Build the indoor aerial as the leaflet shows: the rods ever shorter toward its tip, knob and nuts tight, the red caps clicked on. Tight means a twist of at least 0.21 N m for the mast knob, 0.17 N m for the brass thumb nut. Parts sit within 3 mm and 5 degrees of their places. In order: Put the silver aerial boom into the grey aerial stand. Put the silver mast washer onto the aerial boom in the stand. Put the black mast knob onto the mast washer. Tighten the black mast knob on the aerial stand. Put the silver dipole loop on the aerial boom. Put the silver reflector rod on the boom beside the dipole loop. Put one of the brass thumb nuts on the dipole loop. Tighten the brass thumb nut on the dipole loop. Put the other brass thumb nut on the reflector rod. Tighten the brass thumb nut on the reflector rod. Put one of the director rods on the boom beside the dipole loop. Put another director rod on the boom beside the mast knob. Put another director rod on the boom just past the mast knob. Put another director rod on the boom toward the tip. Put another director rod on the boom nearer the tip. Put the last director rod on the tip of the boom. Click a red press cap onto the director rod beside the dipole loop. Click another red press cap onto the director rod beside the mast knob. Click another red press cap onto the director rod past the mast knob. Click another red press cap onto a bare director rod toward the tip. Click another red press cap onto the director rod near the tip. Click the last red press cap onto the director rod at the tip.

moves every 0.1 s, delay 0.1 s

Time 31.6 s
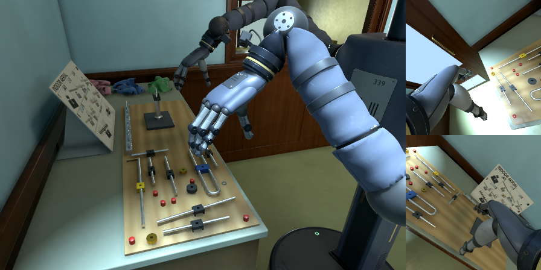C528 R489576490500600500407500463096t515488623i521606624m504606625r487607622l472604602e576510544 L507564363500600500593500537096t515512623i521394624m504394625r487393622l472396602e572567326

hold
R500498500 L500498500
R500495500e500495500 L500495500e500495500
R500489500e500489500 L500489500e500489500
R501484500e500484500 L501485500e500484500
R501480500e500481500 L501481500e500481500
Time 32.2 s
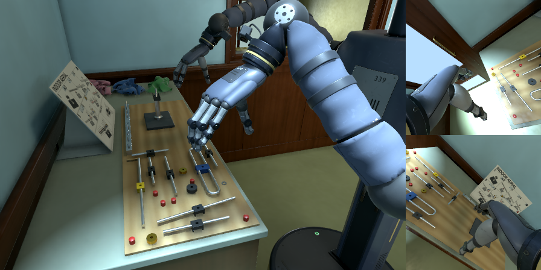C528 R489572490500600500407500463096t515488623i521606624m504606625r487607622l472604602e576506544 L507560363500600500593500537096t515512623i521394624m504394625r487393622l472396602e572563326

R500477500e500479500 L500476500e499478500
R500474500e501479500 L500474500e498476501
R500477500e501480500 L500477500e499478500
R500481500e500481500 L500481499e500481500
R500482500e499481500 L500482499e500482500
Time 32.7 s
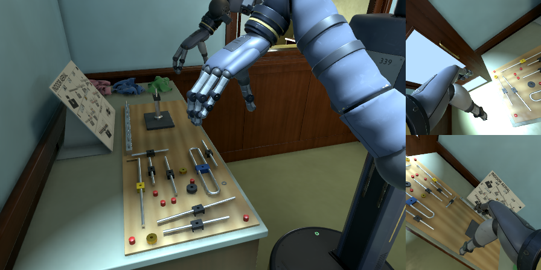C528 R489558490500600500407500463096t515488623i521606624m504606625r487607622l472604602e577494544 L507546363500600500593500537096t515512623i521394624m504394625r487393622l472396602e571551326

R500480500e500480500 L500480500e500481500
R500481500e500480500 L501481500e500480500
R500480500e500480500 L501480500e500480500
R501481499e500481500 L500481500e500481500
R500481499e500481500 L500481500e500481500
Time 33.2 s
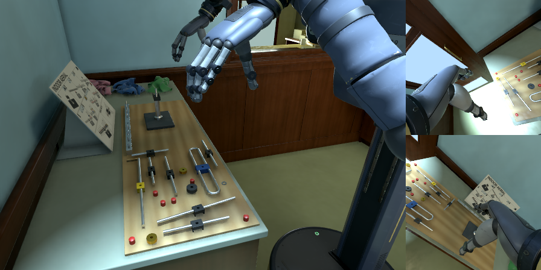C528 R489547490500600500407500463096t515488623i521606624m504606625r487607622l472604602e576483544 L507535363500600500593500537096t515512623i521394624m504394625r487393622l472396602e571540326

R500480500e500481500 L500481500e500481500
R500481500e500481500 L500481500e500481500
R501482500e500482500 L500482500e500482500
R501482500e500482500 L500481500e500482500
R500482500e500481500 L500482500e501482500
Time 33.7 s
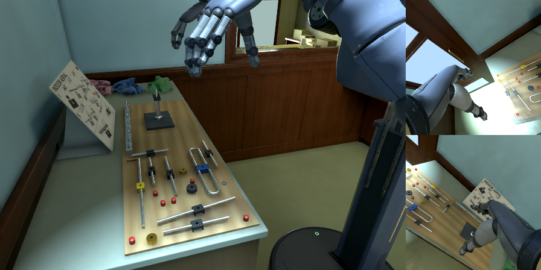C528 R489538490500600500407500463096t515488623i521606624m504606625r487607622l472604602e577473544 L507526363500600500593500537096t515512623i521394624m504394625r487393622l472396602e571529326

R500481500e500481500 L501481500e501481500
R500481500e500481500 L501481499e501481499
R500480500e500481500 L500480499e500481500
R500480500e500481500 L500481500e500481500
R500481500e500481500 L500482500e500481500
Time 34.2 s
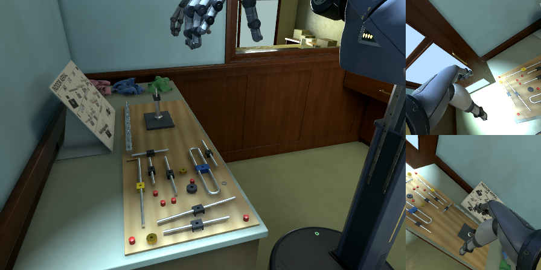C528 R489526490500600500407500463096t515488623i521606624m504606625r487607622l472604602e576462544 L507514363500600500593500537096t515512623i521394624m504394625r487393622l472396602e571519326

R500484500e499481500 L500483500e501483500
R500487500e498481500 L500487500e502485499
R500492500e499488500 L500492500e502490499
hold
hold
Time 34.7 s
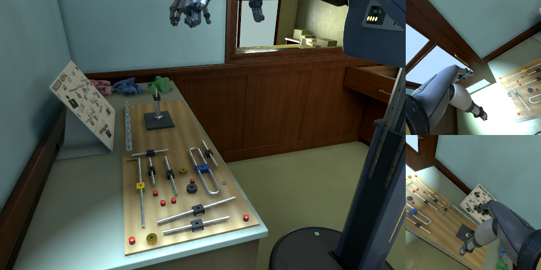C528 R489522490500600500407500463096t515488623i521606624m504606625r487607622l472604602e576455544 L508510362500600500593500537096t515512623i521394624m504394625r487393622l472396602e572512326

hold
hold
hold
hold
B500500496
B500500489
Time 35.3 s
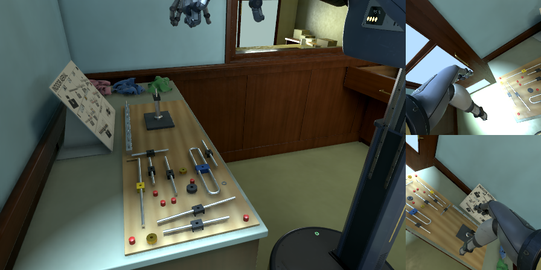C528 R490521491500600500407500464096t515488623i521606624m504606625r487607622l472604602e576455544 L507509363500600500593500536096t515512623i521394624m504394625r487393622l472396602e572512326

B500500481
B500500473
R501500502 L500499502 B500500466
B500500460
B500500455
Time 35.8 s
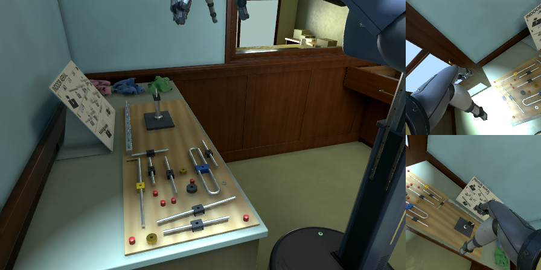C528 R497521507500600500404500474096t515488623i521606624m504606625r487607622l472604602e590455550 L501509378500600500596500526096t515512623i521394624m504394625r487393622l472396602e560512334

R501499500 B500500449
L500500501 B500500442
B500500437
R501500501 B500500433
R501500501 B500500429
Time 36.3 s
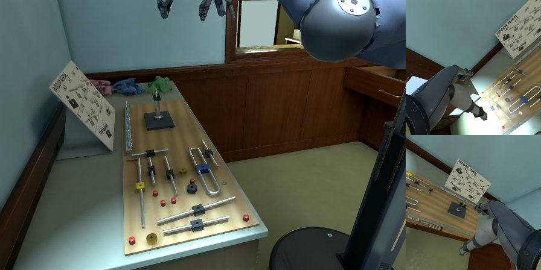C528 R518521536500600500400500496096t515488623i521606624m504606625r487607622l472604602e618455557 L492509409500600500600500504096t515512623i521394624m504394625r487393622l472396602e541512353

B500500426
B500500423
B500500420
B500500418
B500500418
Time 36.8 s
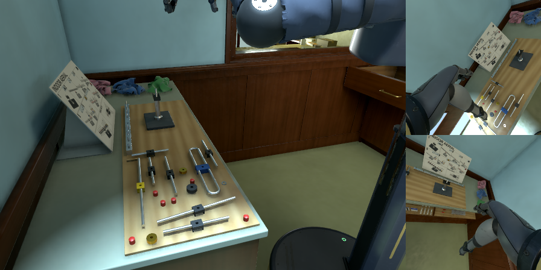C528 R560521568500600500404500529096t515488623i521606624m504606625r487607622l472604602e657455556 L493509457500600500596500471096t515512623i521394624m504394625r487393622l472396602e522512384

B500500418
R501499500 B500500418
B500500419
B500500421
R500500499 B500500423
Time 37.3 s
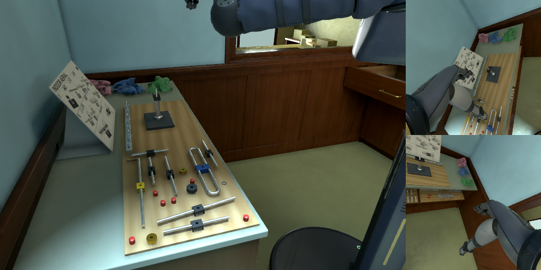C528 R606521584500600500418500557096t515488623i521606624m504606625r487607622l472604602e695455543 L509509499500600500582500443096t515512623i521394624m504394625r487393622l472396602e514512421

B500500426
B500500430
B500500434
B500500439
B500500444
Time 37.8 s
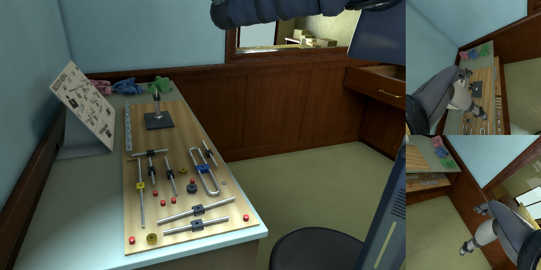C528 R643521587500600500433500575096t515488623i521606624m504606625r487607622l472604602e723455523 L529509527500600500566500425096t515512623i521394624m504394625r487393622l472396602e516512453

B500500450
R499499500 L499500499 B500500456
R498499500 B500500462
B500500469
L499500499 B500500476
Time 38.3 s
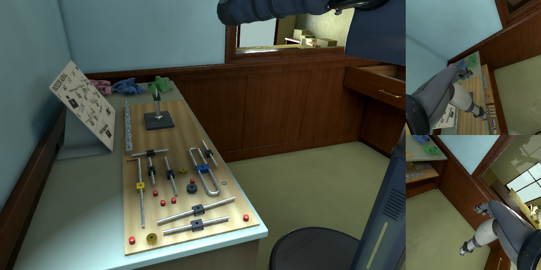C528 R668521583500600500446500584096t515488623i521606624m504606625r487607622l472604602e736455508 L546509542500600500553500416096t515512623i521394624m504394625r487393622l472396602e521512472

B500500483
R498500500 L498500499 B500500490
B501500497
B507500500
B516500501
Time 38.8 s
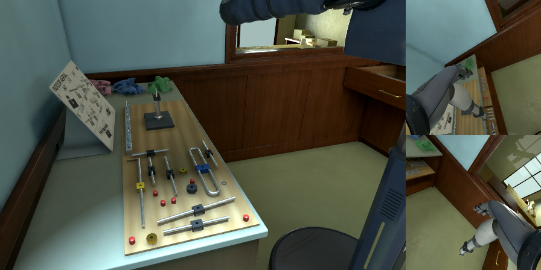C528 R673521583500600500449500586096t515488623i521606624m504606625r487607622l472604602e738455505 L549509546500600500551500414096t515512623i521394624m504394625r487393622l472396602e522512477

B525500501
R498502504 B533500501
B541500500
L499501502 B549500500
B555500500
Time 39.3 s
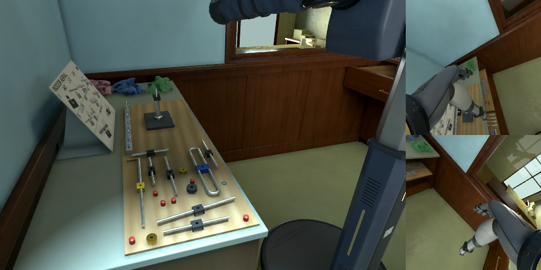C528 R662521600500600500449500586096t515488623i521606624m504606625r487607622l472604602e728455522 L539509563500600500551500414096t515512623i521394624m504394625r487393622l472396602e512512494

B560500500
B564500499
B566500499
B568500500
B568500500
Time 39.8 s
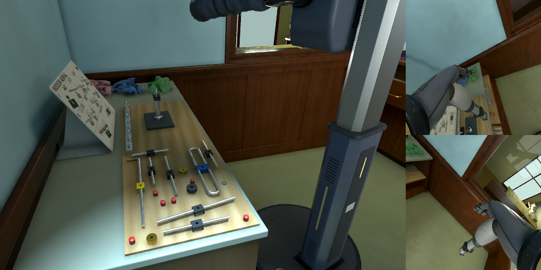C528 R642521634500600500449500586096t515488623i521606624m504606625r487607622l472604602e710455553 L519509597500600500551500414096t515512623i521394624m504394625r487393622l472396602e494512525

B567500500
B565500500
B561500500
B556500499
B550500499
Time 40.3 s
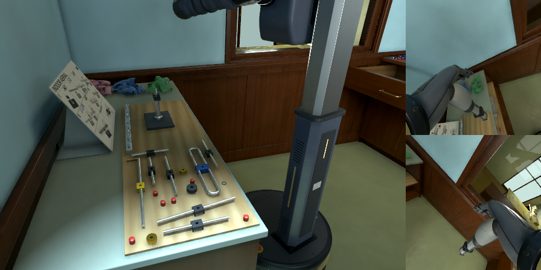C528 R627522661500600500450500586096t515488623i521606624m504606625r487607622l472604602e693455583 L503510625500600500550500414096t515512623i521394624m504394625r487393622l472396602e476512555

B543500500
B535500500
B527500500
B519500500
B510500500
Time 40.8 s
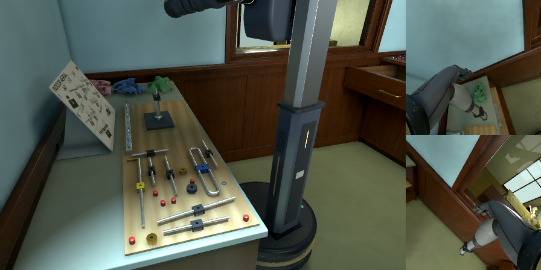C528 R618522677500600500450500586096t515488623i521606624m504606625r487607622l472604602e684455599 L494510640500600500550500414096t515512623i521394624m504394625r487393622l472396602e467512570

B502500504
B499500514
B499500527
L498500499 B500500540
R495500501 B500500551
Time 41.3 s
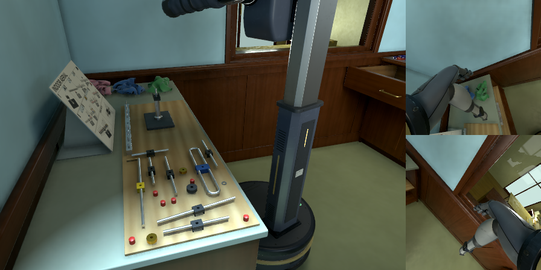C528 R607521679500600500443500582096t515488623i521606624m504606625r487607622l472604602e678455607 L486509633500600500557500418096t515512623i521394624m504394625r487393622l472396602e464512562

L496502500 B500500560
R498500500 L498500498 B500500567
B500500571
B500500573
B500500573
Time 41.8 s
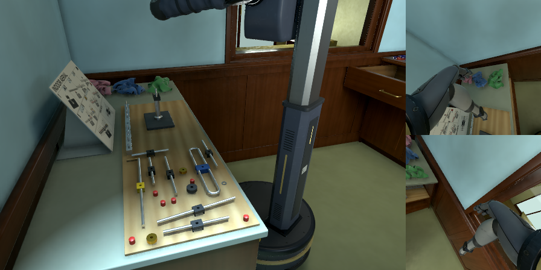C528 R565521681500600500424500565096t515488623i521606624m504606625r487607622l472604602e653455629 L461509605500600500576500435096t515512623i521394624m504394625r487393622l472396602e458512531

B500500571
B500500565
L500500500 B500500557
B500500547
B500500537
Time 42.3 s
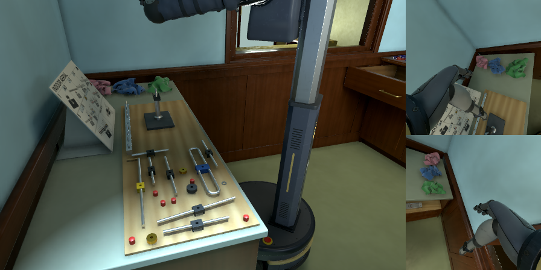C528 R528521673500600500411500545096t515488623i521606624m504606625r487607622l472604602e626455644 L444509575500600500589500454096t515512623i521394624m504394625r487393622l472396602e459512503

R502500501 B500500524
R502500501 L501500502 B500500511
R502500501
L502499502
hold
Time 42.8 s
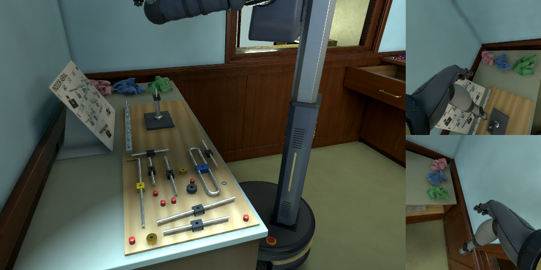C528 R522521671500600500409500541096t515488623i521606624m504606625r487607622l472604602e621455646 L443509570500600500591500459096t515512623i521394624m504394625r487393622l472396602e461512498

hold
hold
hold
hold
Li501500500m501500500r500516501l500505502
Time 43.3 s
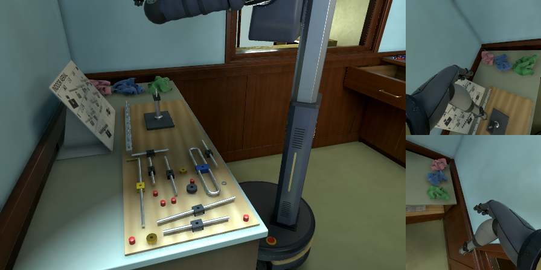C528 R522521671500600500409500541096t515488623i521606624m504606625r487607622l472604602e621455646 L443509570500600500591500459096t515512623i521394624m504394625r487393622l472396602e461512498

Li502500500r500544493l502529507
Li502500500m502500500r502562465l506558491
Lr503547448l507558463
Lr502519458l505532455
Lr501503482l501507468
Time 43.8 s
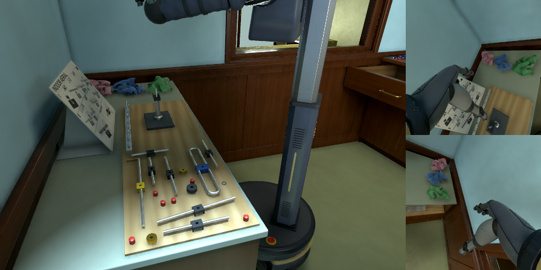C528 R522521671500600500409500541096t515488623i521606624m504606625r487607622l472604602e621455646 L443509570500600500591500459096t515512623i523394624m506394625r490460574l479463573e461512498

Ll500500490
Lt500498501i501504501m500502500r500500495l500499495
L498508495500497500500t500489501i501514501m500511500e499502493
L495518490500494500500t500489501i500514501m500512500e497503482
L492529483500492500500t500487500i500511500m500512500e496504470
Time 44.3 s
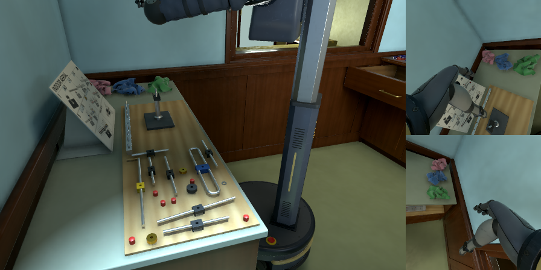C528 R522521671500600500409500541096t515488623i521606624m504606625r487607622l472604602e621455646 L441515567500600500593500464080t515502624i524408626m506405625r490460566l478461560e460513494

L490538477500492500500t500488500i500511500m500512500e496502460
L489543475500492500500t500487500i500511500m500512500e497499456
L489545474500492500500t500486500i500511500m500512500e501506460
L489544475500492499500t500488500i500511500m500512500
L489544476500492499500t500490500i500505500m500511500
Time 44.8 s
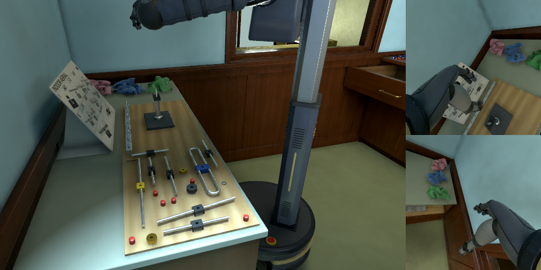C528 R522521671500600500409500541096t515488623i521606624m504606625r487607622l472604602e621455646 L435539553500600500598500479043t515482624i524425626m506424625r490460566l478461560e460517473

L488544475500492500500t500498500i500505500m500505500
L488545475500492500500t500498500m500503500
L489545475500492500500
L489544474500492501500t500491499i499505499m500505499r500500498l501500499e511513477
L489544475500492501500t500499500i500501500m500501500r500500501l501500500e512513479
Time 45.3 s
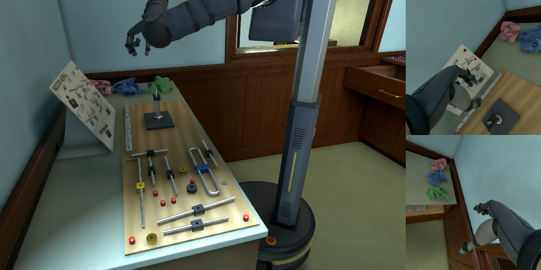C528 R522521671500600500409500541096t515488623i521606624m504606625r487607622l472604602e621455646 L429564539500600500600500495030t515476624i523431625m506430625r490460565l479461559e466527460

L488544475500491500500i500499500r500500501e514519483
L488544475500491500500t500503500r500500501
L489544475500492500500t500501500m500499500
L489544475500492500500
L488545474500492501500
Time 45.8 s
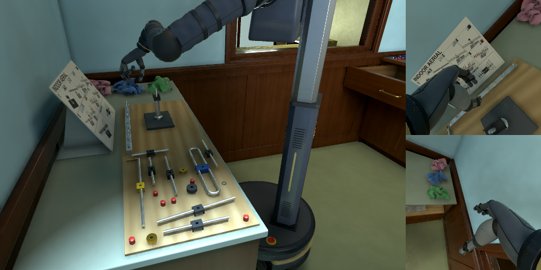C528 R522521671500600500409500541096t515488623i521606624m504606625r487607622l472604602e621455646 L423586527501600500600499509034t515478624i524428626m506429625r490460566l479461559e473536452

L489545475500492501500
L489544475500492500500e509509495
L489543476500492500500e507508498
L490541478500492500500
L493534484500494500500
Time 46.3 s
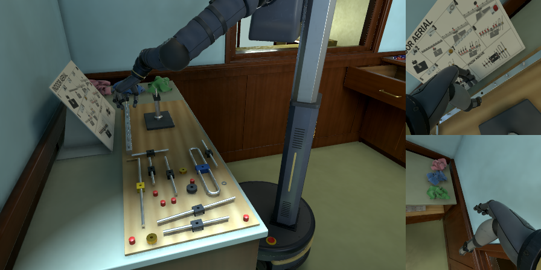C528 R522521671500600500409500541096t515488623i521606624m504606625r487607622l472604602e621455646 L417610513501600500597499524034t515478624i524428626m506429625r490460566l479461559e478542450

L496525490500498501500
L498514495
L500505499
hold
hold
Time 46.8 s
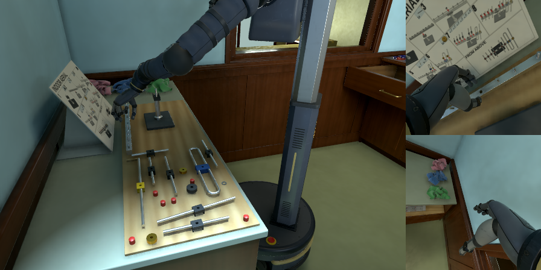C528 R522521671500600500409500541096t515488623i521606624m504606625r487607622l472604602e621455646 L416618511500600500597500526034t515478624i524428626m506429625r490460566l479461559e480545451

L500508501
L499516502
L500517502
L500514501t500496500i500505500m500504500
L500508500m500505500
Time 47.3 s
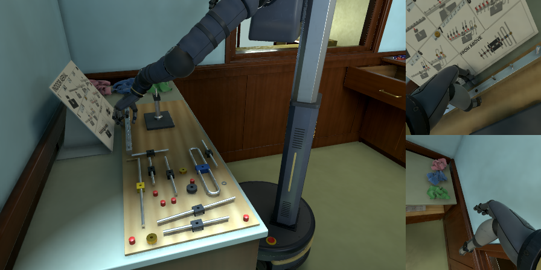C528 R522521671500600500409500541096t515488623i521606624m504606625r487607622l472604602e621455646 L416625512500600500597500526033t515477624i524429626m506429625r490460566l479461559e481547454

L500502500t500496500i500506500m500505500
Lt500496500i500506500m500505500
Li500506500m500505500
Lt500497500i500506500m500505500
Lt500496500i500501500m500505500
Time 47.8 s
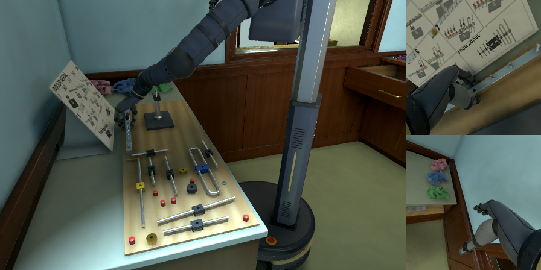C528 R522521671500600500409500541096t515488623i521606624m504606625r487607622l472604602e621455646 L416625512500600500597500526019t515472624i524438626m506437625r490460566l479461559e481548454

Lm501500500
Lt500496499i499505499m500502499
L500498500t501489496i499509497m500506497r500500497l500500498
L501490500t501481494i498513496m499510496
L503479501t502480493m499510496r500500497l501500497e496491492
L510470503t502479493i498512496r500500497e496488488
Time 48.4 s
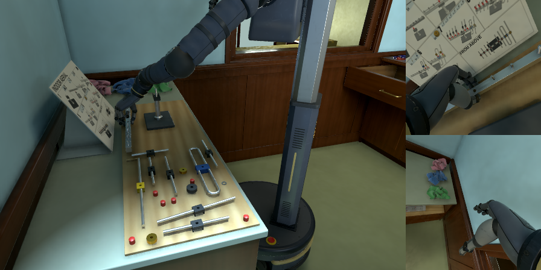C528 R522521671500600500409500541096t515488623i521606624m504606625r487607622l472604602e621455646 L416621512500600500597500526015t515470624i524440626m506440625r490460563l479461557e480546452

L519464505r500500497l501500498e498489486
L524461507r500500497l500500498e499490487
L526461508r500500497l500500498e499491490
L527461508e498492492
L528462509500499499500r500499497l500499498e497493495
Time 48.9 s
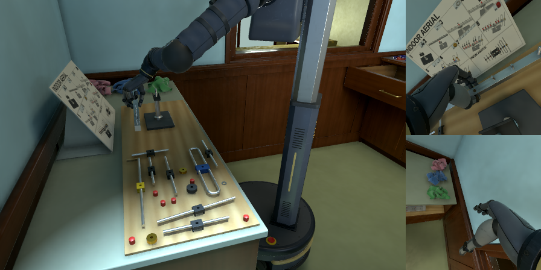C528 R522521671500600500409500541096t515488623i521606624m504606625r487607622l472604602e621455646 L431598516500600500596500526015t515470624i524440626m506440625r490460559l479461554e480541446

L528462510
L528464511
L527470516r499499499l500499499
L526479520
L518493517
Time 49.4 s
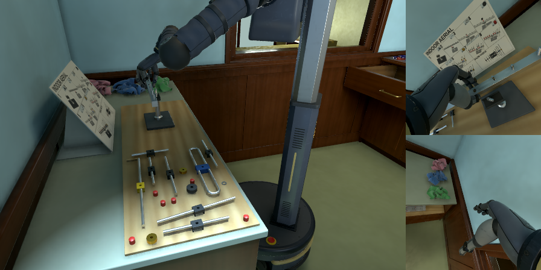C528 R522521671500600500409500541096t515488623i521606624m504606625r487607622l472604602e621455646 L444583523500600500596500527015t515470624i524440626m506440625r490459557l478459552e478540449

L510506512r500499499l500499499
L504507506500500500500
hold
hold
hold
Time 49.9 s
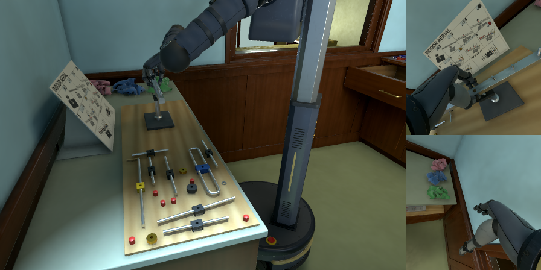C528 R522521671500600500409500541096t515488623i521606624m504606625r487607622l472604602e621455646 L447585526500600500596500527015t515470624i524440626m506440625r490458556l478458551e478543452

L501500500
L501501500
L500503500
L500503500
L500502500
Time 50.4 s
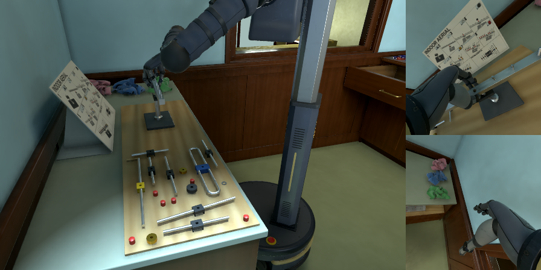C528 R522521671500600500409500541096t515488623i521606624m504606625r487607622l472604602e621455646 L447586526500600500596500527015t515470624i524440626m506440625r490458556l478458551e478543452

L500502500
L500502500
L500502500
L500502500
L501503499
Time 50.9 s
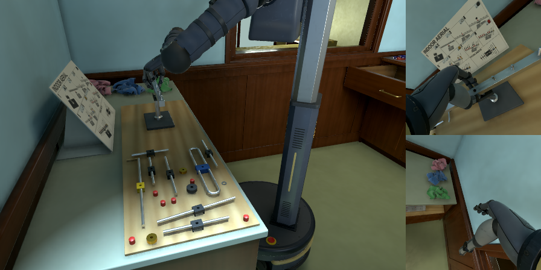C528 R522521671500600500409500541096t515488623i521606624m504606625r487607622l472604602e621455646 L447588526500600500596500527015t515470624i524440626m506440625r490458556l478458551e478543452

L501504499
L500504500e499498499
L500505500
L500505500
L500505499
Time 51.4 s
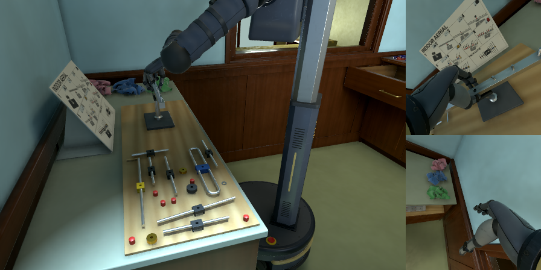C528 R522521671500600500409500541096t515488623i521606624m504606625r487607622l472604602e621455646 L447591526500600500596500527015t515470624i524440626m506440625r490458556l478458551e479544452

L501504500
L501504500
L500505500
L500505500
L500505500
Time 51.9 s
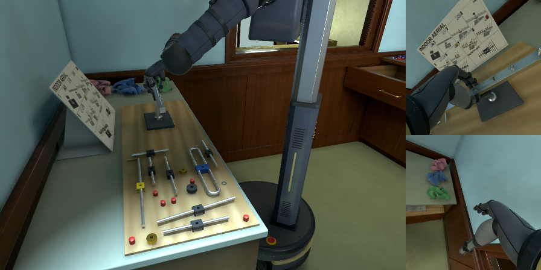C528 R522521671500600500409500541096t515488623i521606624m504606625r487607622l472604602e621455646 L447593526500600500596500527015t515470624i524440626m506440625r490458556l478458551e479545452

L500505499t504479493r500499500
L501504499
L500499500
L500499500
hold
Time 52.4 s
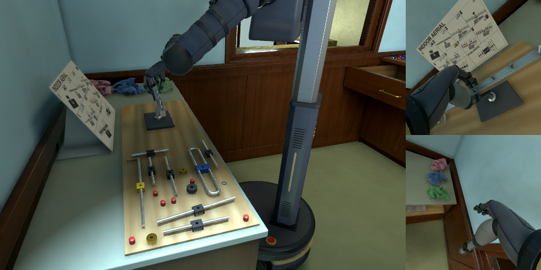C528 R522521671500600500409500541096t515488623i521606624m504606625r487607622l472604602e621455646 L447594526500600500596500527015t516469624i524440626m506440625r490457556l478458551e480545452

hold
hold
hold
hold
L500499499
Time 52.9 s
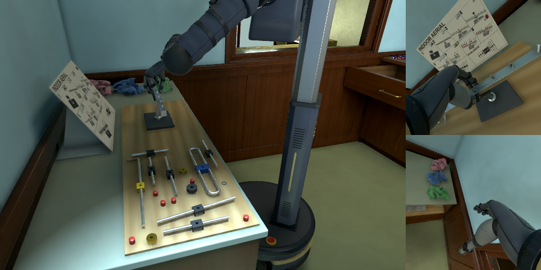C528 R522521671500600500409500541096t515488623i521606624m504606625r487607622l472604602e621455646 L447594526500600500596500527015t516469624i524440626m506440625r490457556l478458551e480545452

L501498499
hold
L500499500500499500500
hold
hold
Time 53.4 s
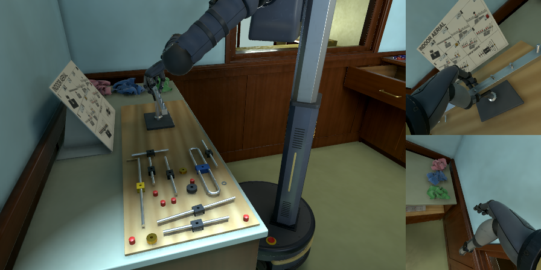C528 R522521671500600500409500541096t515488623i521606624m504606625r487607622l472604602e621455646 L447593526500600500596500528015t516469624i524440626m506440625r490457556l478458551e480545452

L500500500
L500501500
L501501500
L501502500
L501502500t502480493i498513495
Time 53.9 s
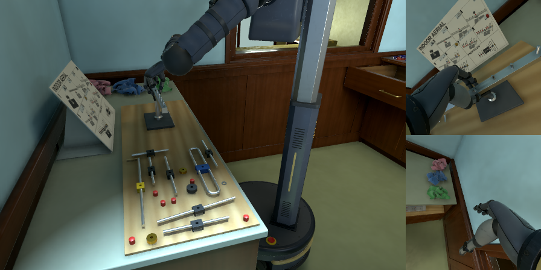C528 R522521671500600500409500541096t515488623i521606624m504606625r487607622l472604602e621455646 L447594526500600500596500528015t516469624i524440626m506440625r490457556l478458551e480545452

L501502500
L501502500
L501503500
hold
hold
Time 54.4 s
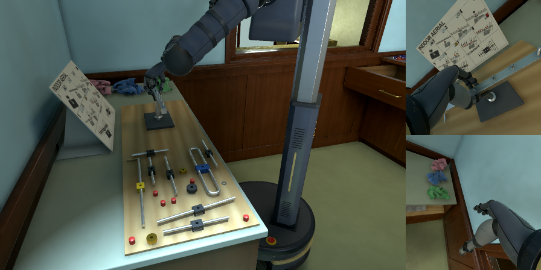C528 R522521671500600500409500541096t515488623i521606624m504606625r487607622l472604602e621455646 L447595526500600500596500528015t516470624i525441626m506440625r490457556l478458551e480545452

L500500500500500500500
hold
hold
hold
L500499500
hold
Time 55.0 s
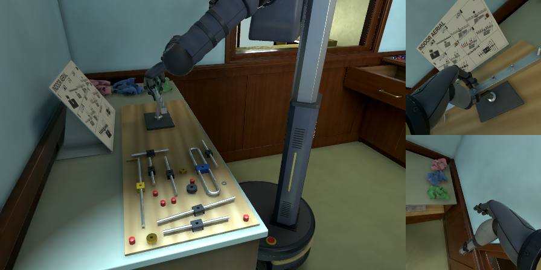C528 R522521671500600500409500541096t515488623i521606624m504606625r487607622l472604602e621455646 L447595526500600500596500528015t516470624i525441626m506440625r490457556l478458551e480545452

hold
hold
hold
L500502500t501489497i498506498m500504498
L501502500t500501500i500501500m500501500
L501498500500501499500t500501500i500498500m500498500
